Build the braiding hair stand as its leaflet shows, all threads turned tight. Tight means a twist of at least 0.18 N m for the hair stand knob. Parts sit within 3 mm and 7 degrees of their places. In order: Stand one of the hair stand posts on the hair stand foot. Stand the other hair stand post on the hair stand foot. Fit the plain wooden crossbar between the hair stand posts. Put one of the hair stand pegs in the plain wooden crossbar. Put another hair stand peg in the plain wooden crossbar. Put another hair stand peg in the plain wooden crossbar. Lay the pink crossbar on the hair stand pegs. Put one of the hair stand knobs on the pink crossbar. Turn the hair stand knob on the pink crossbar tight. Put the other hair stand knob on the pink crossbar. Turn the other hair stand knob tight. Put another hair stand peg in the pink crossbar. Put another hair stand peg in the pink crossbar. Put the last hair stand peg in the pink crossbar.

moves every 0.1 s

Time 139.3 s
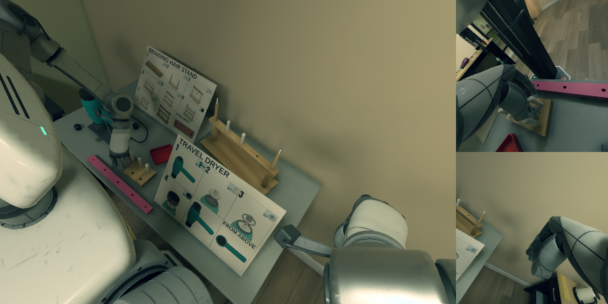C551 R562593286522597511562477575000t523548587i519551634m506547580r490543571e555582183 L417697387501600499493501600025t515470634i526428635m507429636r489457571e360587416

Lt501496500i500504500m500506499
Lt501496500i500504500m500506499
Lm500505500
Lt501496500i500504500m500504500
Lt501496500i500504500m500504500
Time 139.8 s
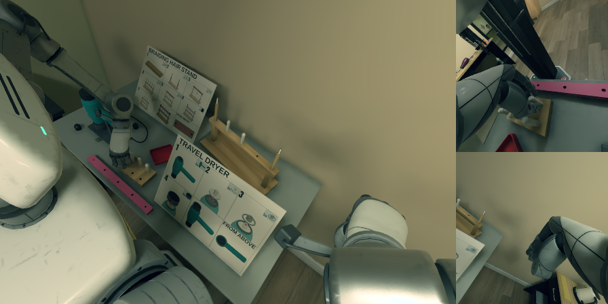C551 R562593286522597511562477575000t523548587i519551634m506547580r490543571e555582183 L417697387501600499493501600013t516464634i526434635m507437635r489457571e360587416

Li500504500m500505500
Lt501496500i500504500m500504500
Lt501496500i500504500m500505500
Lt500499500i499500500m500501500
Lt500495498i499502499m500502499r500500499
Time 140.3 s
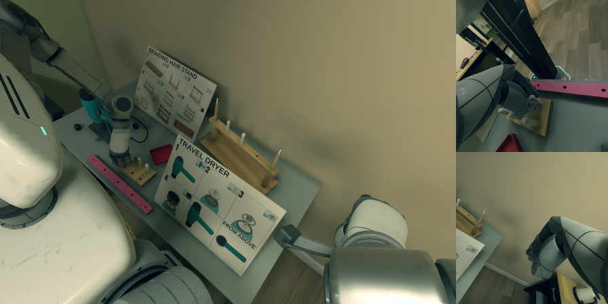C551 R562593286522597511562477575000t523548587i519551634m506547580r490543571e555582183 L417697387501600499493501600005t516462635i526438636m507443636r489457571e360587416

Lt501490496i499504498m499503497r500500497
L500495499t501489496i499505498
L500486499t501489497i499506498m500504498r500500497
L500477499501499500500t500493498m500501500r500500497
L500472499501498500500t500495499m500500501r500500497
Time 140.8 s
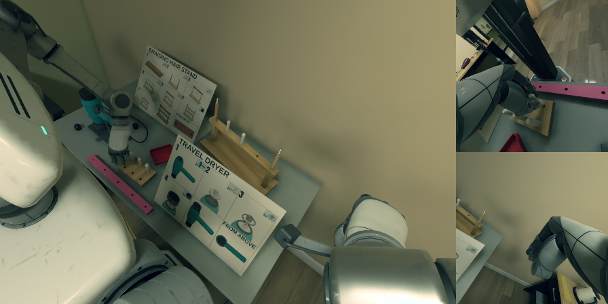C551 R562593286522597511562477575000t523548587i519551634m506547580r490543571e555582183 L418692387501600500493500600002t517459634i526437635m507445634r489457567e358584415

L501465499501497500500t500495499m500499501r500500497
L504456499502495499500t500494498r500499497
L508450498503493499500t500492497i499507498m500501500r500499497
L512447497505492498500t500490497
L517447498506491497500t500491497i498508497r500499498
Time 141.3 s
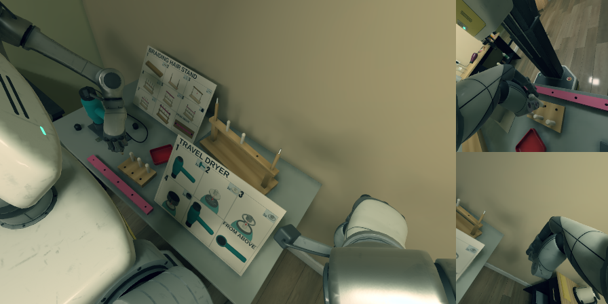C551 R562593286522597511562477575000t523548587i519551634m506547580r490543571e555582183 L421670387502600506483495598002t517459634i526437636m506445634r489456562e348573406

L521448498506490496500t500491497i498509497m500501499
L524450497506490495500t500491497r500499499
L528451497506490494500t500490497r500498499
L531454498505489493500t500490497m500501500
L535456498503489492500t500490497
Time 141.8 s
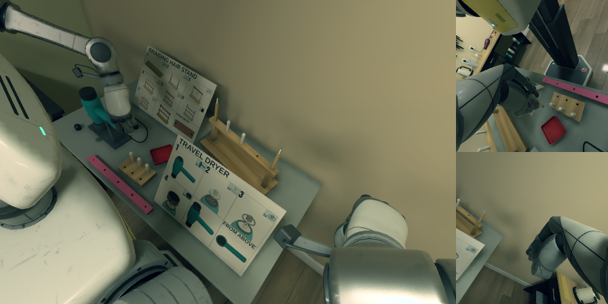C551 R562593286522597511562477575000t523548587i519551634m506547580r490543571e555582183 L434644387509598518465486592001t517459634i526437636m506445634r489453560e344567400

L538459498501489492500t499491497e511490506
L542461498499488492500t499491497e518489510
L544464499498488493500t499491497e523489513
L546467498496488493500t499490497
L548470498496488493500t499490497
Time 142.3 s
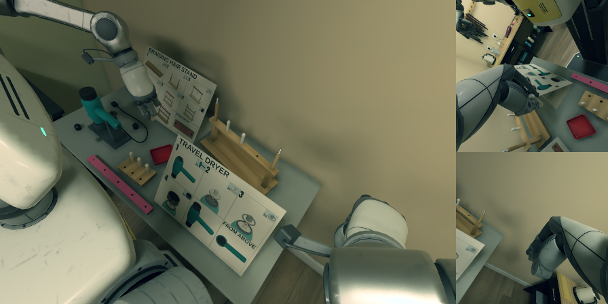C551 R562593286522597511562477575000t523548587i519551634m506547580r490543571e555582183 L456625387516597519445493583001t517459634i526438636m506445634r489453560e353562405

L549473498496488494500t499490497
L551476499496488494500t499490497i498509497
L552480498496488493500t499490497
L554483498496488493500t499491497m501500500
L554487498496488493500t499490496e546486509
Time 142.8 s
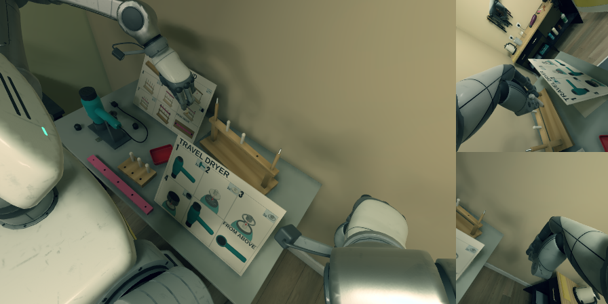C551 R562593286522597511562477575000t523548587i519551634m506547580r490543571e555582183 L483613387521596517428504569001t517459634i526437636m506445634r489453560e373556414

L555491498496488494500t499490496
L556495498496488494500t499491497
L556499499496488494500t499491497
L556504499496488496500t499491497
L555511499495488498500t499490497
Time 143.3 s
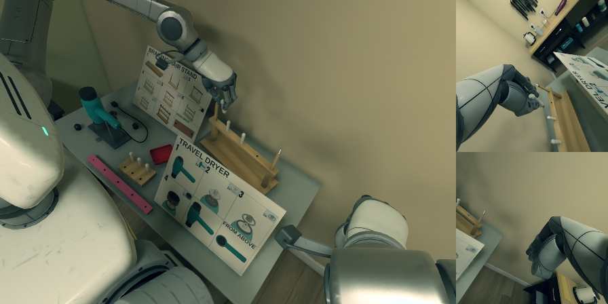C551 R562593285522597511563477575000t523548587i519551634m506547580r490543571e555582183 L512612387525596514416514552002t517459634i526438636m507445634r489453560e398549416

L554516499494489501500t499490497
L551523499494489503500t499490497
L548529499494489505500t499490497i498510497
L543536500495489506500t499491497
L537542500495489507500t499491497e556509487
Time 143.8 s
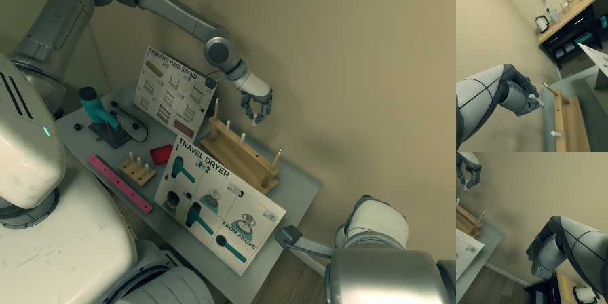C551 R563593285522597511563477575000t523548587i519551634m506547580r490543571e555582183 L538625387515599507406512533002t517459634i526438636m507445634r489453560e428549414

L530547500496490508500t499490496e553511485
L524551500497490508500t499490496
L517552500498491506500t499490497m500499501
L510549500498493504500t499490497e534519489
L505540500499494502500t499490497e525515491
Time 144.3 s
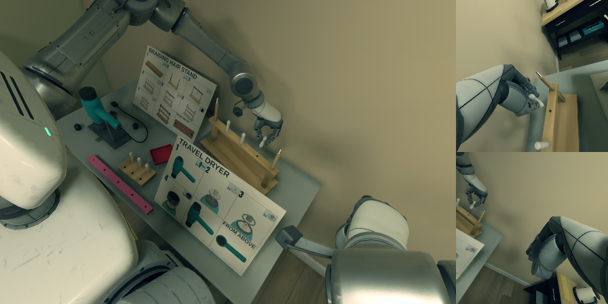C551 R563593285522597511563477575000t523548587i519551634m506547580r490543571e555582183 L549650387501600501402501517002t517459634i526438636m507444635r489453560e450557408

L501530500500496501500t499490497e518511493
L499518500t499490497e512507495
L499508500501499500500t498492497i498509496e507503497
L499502500t498494498i498507497e504501498
Lt498494498r500501500e502501499
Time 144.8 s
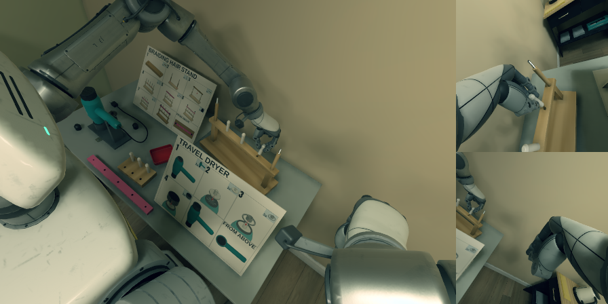C551 R562593285522597511562477575000t523548587i519551634m506547580r490543571e555582183 L550659388500600501401500513002t517460634i526438635m507444635r489453560e456559406

Lt498493498
Lt498493498
Lt498493498
Lt498493498
Lt498493498
L498499500t498493498
Lt498493498
Lt498493498
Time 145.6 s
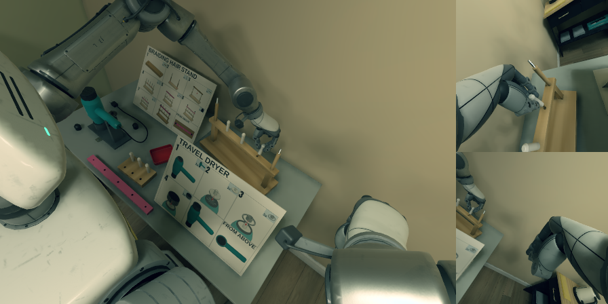C551 R562593285522597511562477575000t523548587i519551634m506547580r490543571e555582183 L550659388500600501401500513002t517460634i526438635m507444635r489454560e456559406

Lt498493498
Lt498493498
L498499500499500499500t498493497
L496500501498500497500t498493497
L493501503498500495500t498493498
L493501503498500495500t498493498
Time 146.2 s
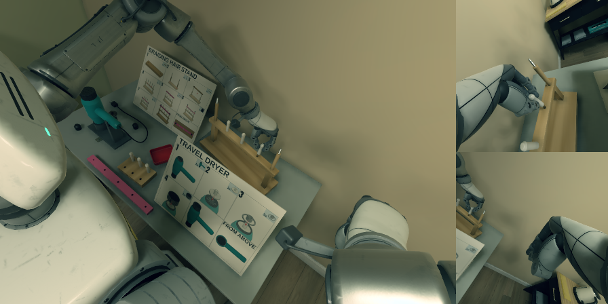C551 R562593285522597511562477575000t523548587i519551634m506547580r490543571e555582183 L548659388504600499401504513002t517460634i526438635m507445635r489454560e453560408

L494501503498500496500t498493498
Lt498493498
L498500500t498493498
L499500499t498493498
Lt498493498
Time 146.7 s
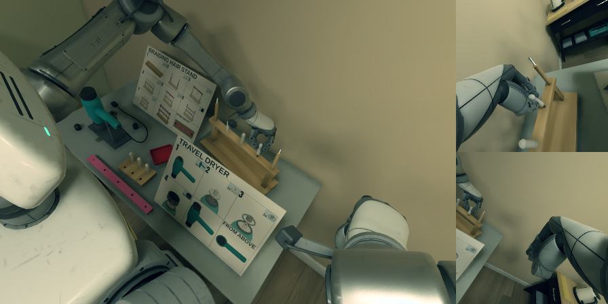C551 R563593285522597511563477575000t523548587i519551634m506547580r490543571e555582183 L548660389507600498401507513002t517460634i526438635m507444635r489454560e450563411

Lt498493498
Lt498493498
Lt498493498
L499500500t498493498
Lt498493498
L499501500t498493498
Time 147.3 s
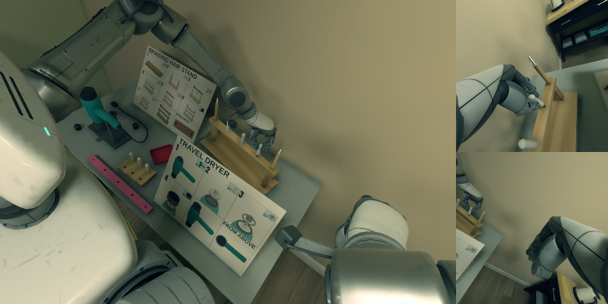C551 R562593285522597511562477575000t523548587i519551634m506547580r490543571e555582183 L548660389507600498401507513002t517460634i526438635m507444635r489454560e450563411

Lt498493498
L498501500t498493498
L498502499t498493498
L498503499t498493497
L499502500t498493497
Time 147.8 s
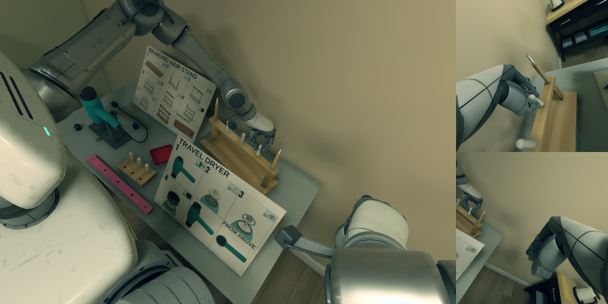C551 R562593285522597511562477575000t523548587i519551634m506547580r490543571e555582183 L548662389507600498401507513002t517460634i526438635m507444635r489454560e451564411

L499501500t498493498
Lt498493498
Lt498493498
Lt498493498
Lt498493498
Lt498493498
L498500500t498493498
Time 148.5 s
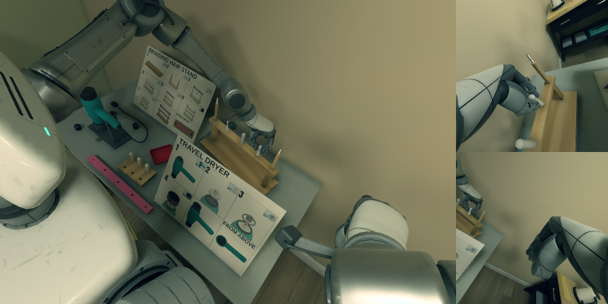C551 R562593285522597511562477575000t523548587i519551634m506547580r490543571e555582183 L548662389507600498401507513002t517460634i526438635m507444635r489454560e451564411

L498503500t498493498
L498506500t498493498
L499505499t498493498
L499502499t498493498
Lt498493498
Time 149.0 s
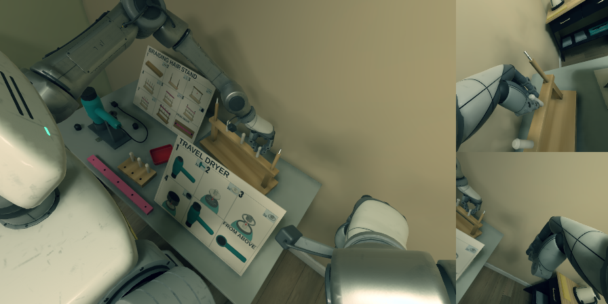C551 R563593285522597511562477575000t523548587i519551634m506547580r490543571e555582183 L548664389507600498401507513002t517460634i526438635m507444635r489454560e451565411

Lt498493498
Lt498493498
Lt498493498
Lt498495498i499505498
Lt499498499i500502499
Lt500501500i500499500
Lm500499500
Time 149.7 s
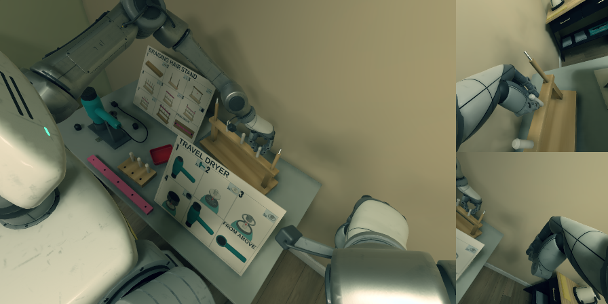C551 R562593285522597511562477575000t523548587i519551634m506547580r490543571e555582183 L548664389507600498401507513004t517460634i526437635m507444635r489454560e451565411

Lt500501500i499499500m500498500
Lt500501500
Lt499503500i500497500m500496500
Lt499506500i500493500m500490500r500501503
Lt499509500i500491500m500486500r500502506
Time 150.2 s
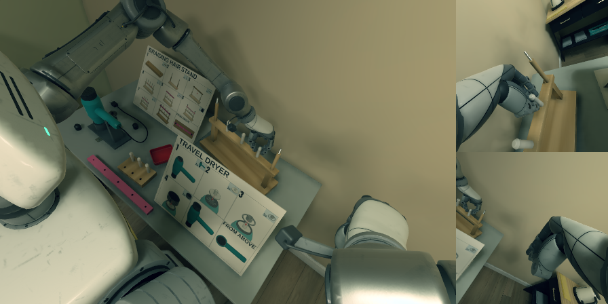C551 R562593285522597511562477575000t523548587i519551634m506547580r489543571e555582183 L548664389507600498401507513012t516464634i526433636m507439635r489454561e451565411

Lt498510500i500490500m500486501r500503507
Lt498511500i500490500m500488501r500502507
Lt499507500i500494500r500500505
Li500498500m500496500
Li500501500r500500502
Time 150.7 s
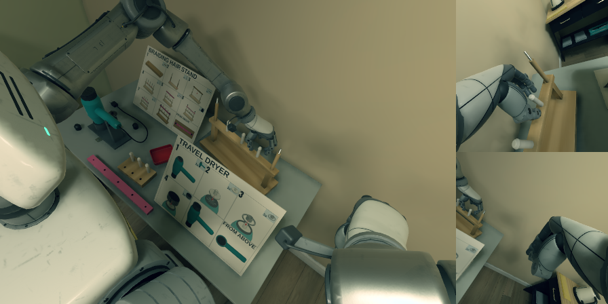C551 R562593285522597511562477575000t523548587i519551634m506547580r489543571e555582183 L548664389507600498401507513039t514477634i526421636m507422636r489456570e451565411

L498498500
L498489501
L498478501
L497468500500502500500
L495461500501505499500
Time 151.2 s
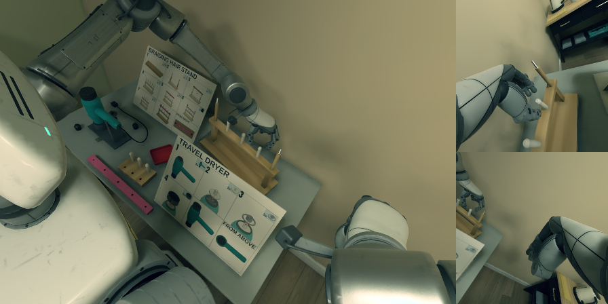C551 R563593285522597511562477575000t523548587i519551634m506547580r490543571e555582183 L547655389507600498401507515039t514477634i526422636m507422636r489457571e449561411

L492453500502509497500
L487447499503512495500
L479446498505514494500
L471448497507516493500
L462456496507516492500
